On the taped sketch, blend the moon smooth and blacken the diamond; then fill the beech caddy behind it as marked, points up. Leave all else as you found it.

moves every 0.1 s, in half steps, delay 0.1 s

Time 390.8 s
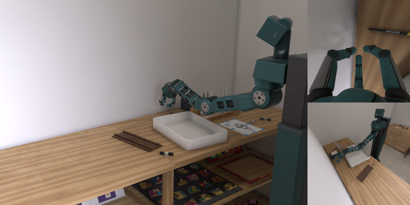C517 R518663780470582550499552414017t500484652i516509654m486508653e576637686

R500498520484546564500
R500496520484548564500
R499496518484548564500
R501496518486548564500
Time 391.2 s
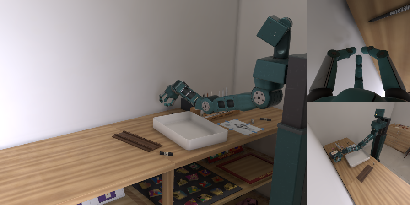C517 R518662785452569555448528419016t500484652i514508653m486508653e577636687

R503496519488548565500
R504496519488548565500
R507494518488550563500
R510492514488550561500
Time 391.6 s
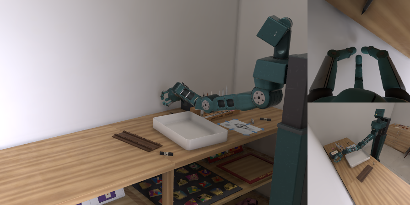C517 R519661789446549568418488444016t500484652i514508653m486508653e576634687

R510492510488550563500
R513494509486552562500
R513492505486552562500
R512490500486550562500
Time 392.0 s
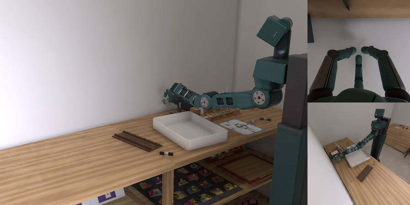C517 R522659791457532584419445479016t500484652i514508653m486508653e574630687

R511492494484550560500
R512492492484550560500
R510496488483550560500
R511498484481550559500
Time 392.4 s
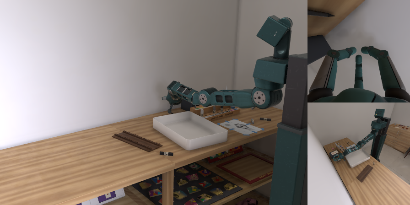C517 R525657790477527594451414513016t500484652i514508653m486508653e572625687

R512498482481552559500
R512500482481552559500
R514502482481554557500
R518504481481554555500
